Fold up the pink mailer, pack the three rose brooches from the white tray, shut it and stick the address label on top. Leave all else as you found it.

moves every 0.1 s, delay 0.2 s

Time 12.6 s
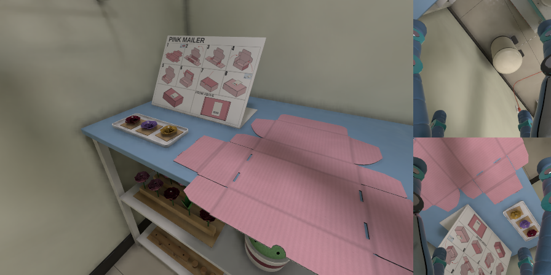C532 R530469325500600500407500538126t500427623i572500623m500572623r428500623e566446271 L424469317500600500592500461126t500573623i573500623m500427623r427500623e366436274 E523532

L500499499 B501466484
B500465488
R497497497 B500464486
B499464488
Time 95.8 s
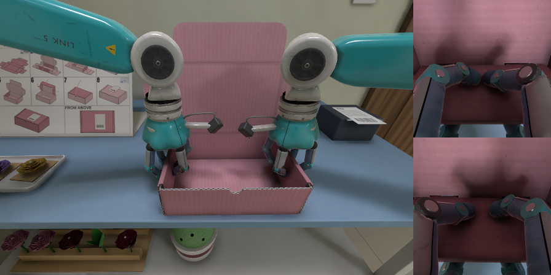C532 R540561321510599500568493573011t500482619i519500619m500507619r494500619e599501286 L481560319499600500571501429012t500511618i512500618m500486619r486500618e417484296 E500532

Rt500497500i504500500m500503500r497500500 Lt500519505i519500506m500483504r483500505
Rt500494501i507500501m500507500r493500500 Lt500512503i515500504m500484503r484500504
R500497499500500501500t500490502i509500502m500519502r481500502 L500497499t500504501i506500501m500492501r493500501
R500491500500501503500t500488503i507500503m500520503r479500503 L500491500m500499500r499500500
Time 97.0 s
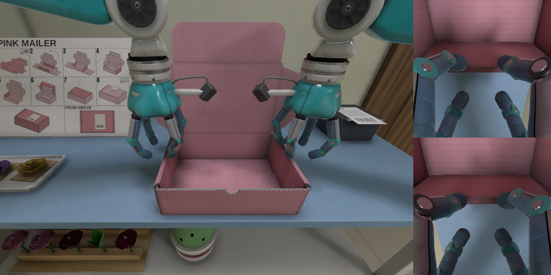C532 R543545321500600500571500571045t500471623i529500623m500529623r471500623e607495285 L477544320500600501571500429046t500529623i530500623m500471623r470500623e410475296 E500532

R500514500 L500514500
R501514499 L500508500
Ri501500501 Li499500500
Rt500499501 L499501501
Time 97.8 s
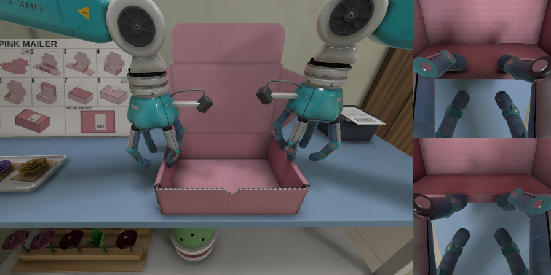C532 R543548322498600500570501571044t500471622i528500622m500528623r472500623e607497284 L477550319500600500571500429046t500530624i530500623m500471623r470500623e411478296 E500532

Rt500495502i507500503m500509503r492500503 Lt500499500
R500497499m500513504 Lt500501500i501500500
Rt500493502i511500503 Li501500500
Rr494500501 L500499499
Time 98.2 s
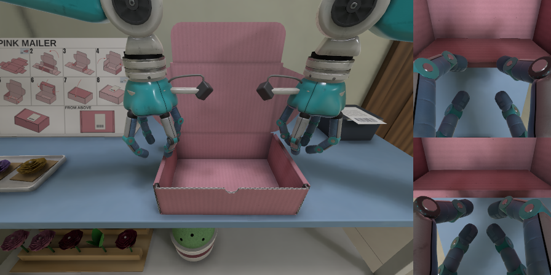C532 R544546321500600500571500571026t500478621i518500620m500517620r482500620e606496285 L476545319500600500571500429044t500528623i529500623m500471623r470500623e410475296 E500532

R500499499m500502500
R500498499
hold
hold
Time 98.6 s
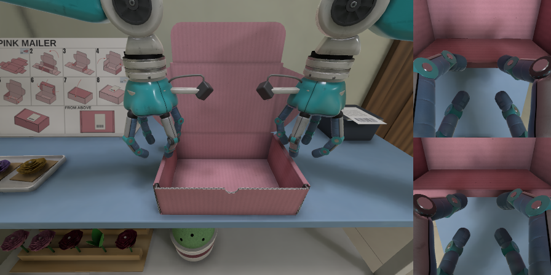C532 R544545321500600500571500571045t500471623i529500623m500529623r471500623e606496285 L477545319500600500571500429046t500530623i530500623m500471623r470500623e410475296 E500532

hold
R514493496501500502500 L477491498500500501500t500506500i506500500m500493500r494500500
R528487492501500504500 L453484498500500503500t500512500i512500500m500488500r488500500
R537480485502501506500 L443484499500500504500
R539477480502501506500e545482468 L443488502499500504500
R536477479502501505500e540481468 L442492505499500505500
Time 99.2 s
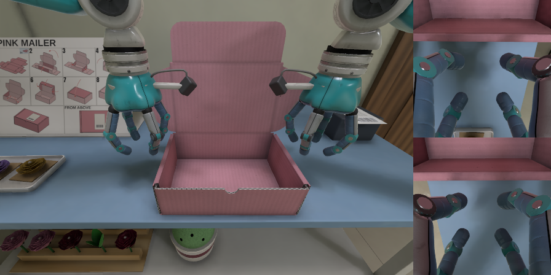C532 R549543320497600501571502571045t500471623i529500623m500529623r471500623e613494281 L467542319498600500571502429056t500535623i534500623m500466623r466500623e402472293 E500532

R529480481502501505500 L442494507499500505500m500498500
R521485485 L442495508499500505500
R515489490500500502500 L443495509499500505500
R508494495 L443495509499500505500e478490481
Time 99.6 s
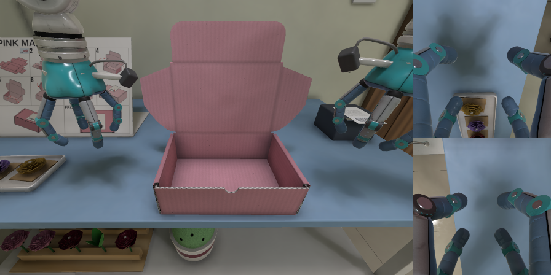C532 R565533311488599505572505570045t500471623i529500623m500529623r471500623e631485266 L439538322491600499570506429069t500541623i541500623m500459623r459500623e383466283 E500532

L444496507499500505500e480491482
R500499499 L450496506500500504500e482492482
L459497503501500502500
L470496502502500501500
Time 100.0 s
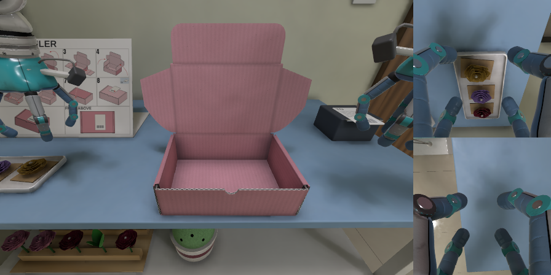C532 R568532309487599504571506570045t500471623i529500623m500529623r471500623e633485263 L417538325485599498570509429070t500541623i541500623m500459623r459500623e376464277 E500532

L478496501
L488498500
hold
hold
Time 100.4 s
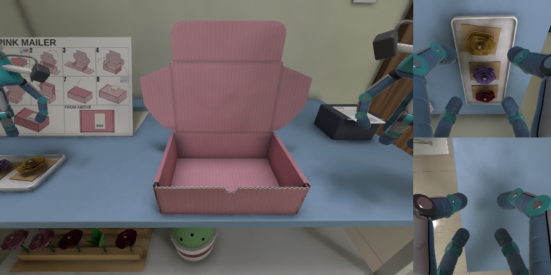C532 R568531309487599504571506570045t500471623i529500623m500529623r471500623e633484264 L403536327483599500570512429070t500541623i541500623m500459623r459500623e371461271 E500532

hold
L499505499
L498513500
L496523500
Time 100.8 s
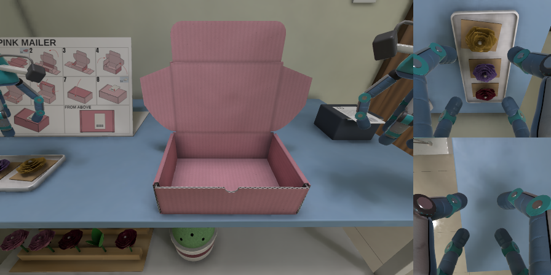C532 R568531309487599504571506570045t500471623i529500623m500529623r471500623e633484264 L402536327483599500570512429070t500541623i541500623m500458623r459500623e370461271 E500532

L495530501
L495534500
L495534500
L497531500
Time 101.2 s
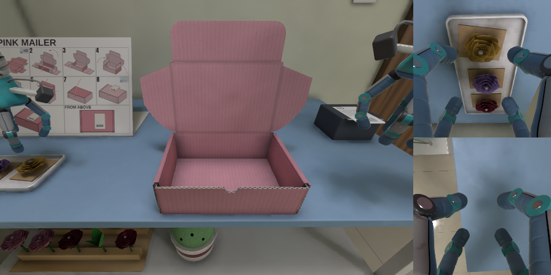C532 R568531309487599504571506570045t500471623i529500623m500529623r471500623e633484264 L400547327483599500570512429070t500541623i541500623m500458623r459500623e371466272 E500532

L499525500t500496500i496500500m500504500r504500500
L500519499t500495500i495500500m500505500r505500500
L500513499i495500500m500505500
L500506499t500496500i495500500m500505500r505500500
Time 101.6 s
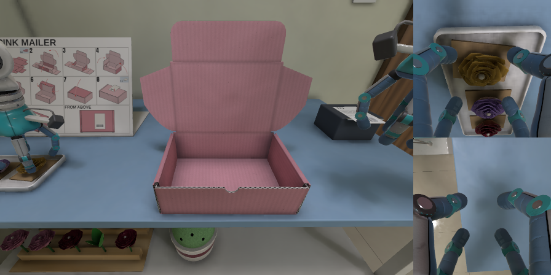C532 R568531309487599504571506570045t500471623i529500623m500529623r471500623e633484264 L399560327483599500570512429067t500540623i540500623m500460623r460500623e372473274 E500532

L500501499t500496500i495500500m500505500r505500500
Lt500496500i495500500m500505500r505500500
Lt500496500i494500500m500505500r505500500
Lt500496500i495500500m500505500r505500500
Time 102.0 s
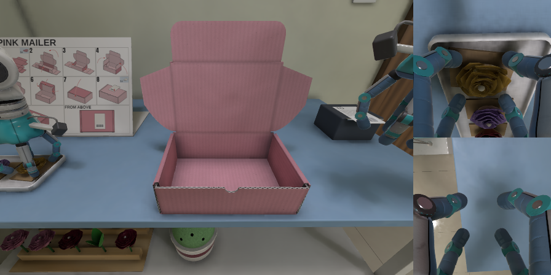C532 R568531309487599504571506570045t500471623i529500623m500529623r471500623e633484264 L399563327483599500570512429056t500535623i534500623m500465623r466500623e373476274 E500532

Lt500496500i495500500m500505500r505500500
Lt500496500i497500500m500505500r505500500
Lt500496501i499500500m500500499r499500500
Lt500499500i495500499m500504499r504500499
Lt500495498i488500496m500511497r510500497
Lt500491496i482500493m500518494r517500494
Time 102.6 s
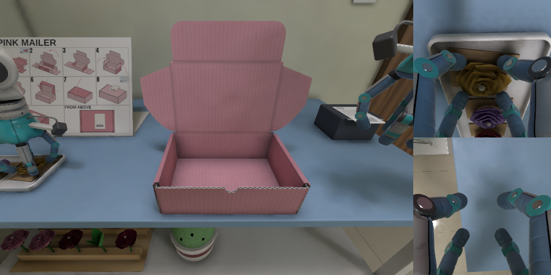C532 R568531309487599504571506570045t500471623i529500623m500529623r471500623e633484264 L399563327483599500570512429046t500529624i530500624m500469623r469500623e373476274 E500532

L500498500t500489496i481500493m500518494r518500494
L500494499i482500493
L500490499
L500486500m500514495r514500495
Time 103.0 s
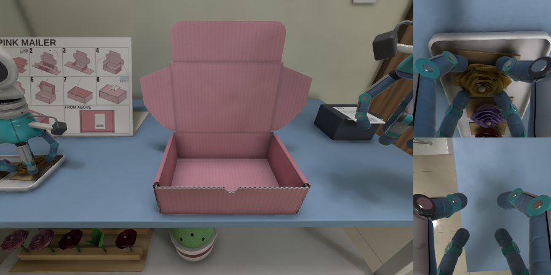C532 R568531309487599504571506570045t500471623i529500623m500529623r471500623e633484264 L399562327483598500570512429041t500527622i528500623m500473623r473500622e373476274 E500532

L501481500i484500494
L502476499
L502472499
L502471499
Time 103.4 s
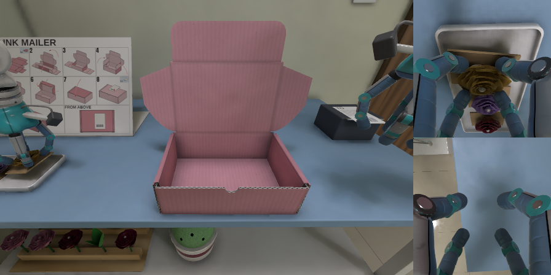C532 R568531309487599504571506570045t500471623i529500623m500529623r471500623e633484264 L400556327483599500570512429040t500527622i527500623m500474623r473500623e372473273 E500532

L502472500
L502477500
L502483500
L501490499
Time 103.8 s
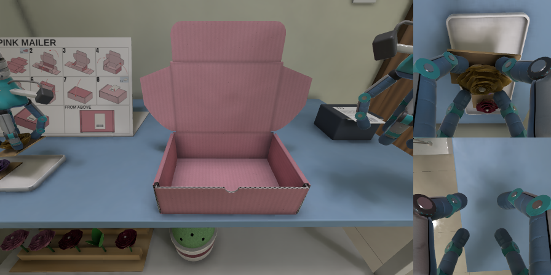C532 R568531309487599504571506570045t500471623i529500623m500529623r471500623e633484264 L401544327483599500570512429040t500527622i527500623m500474623r473500623e370466272 E500532

hold
hold
hold
L505498499501496500500
L512497497502491499500e503497503
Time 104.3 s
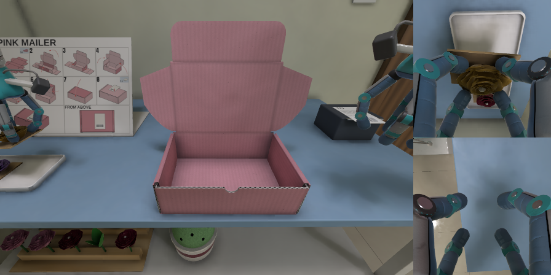C532 R568531309487599504571506570045t500471623i529500623m500529623r471500623e633484264 L401541327483599500570512429040t500527622i527500623m500474623r473500623e370465271 E500532

L519495496504486498500
L524493495505482498500
L531493495506477497500
L537491494507473496500
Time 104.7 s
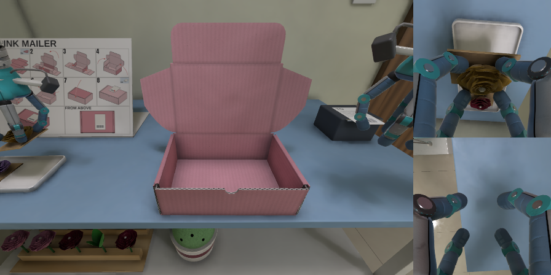C532 R568532309487599504571506570045t500471623i529500623m500529623r471500623e633484264 L405541327484599501578513439040t500527622i527500623m500474623r473500623e371465272 E500532

L541490493507470495500
L542490493506469494500
L542491493506468494500i485501495m501514495r514501494
L542491493506468494500e515499514
